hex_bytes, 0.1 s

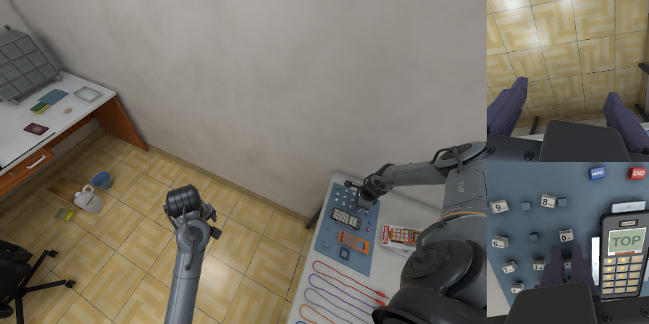R 526 901 379, -1 100 0, -38 -1 -92, 12. L -141 655 200, 0 100 0, 74 0 68, 94. Base. Camera 1729, 0 82 58, 100 0 0

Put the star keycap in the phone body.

8008027D6800800800E6C800800800800800800000800800800
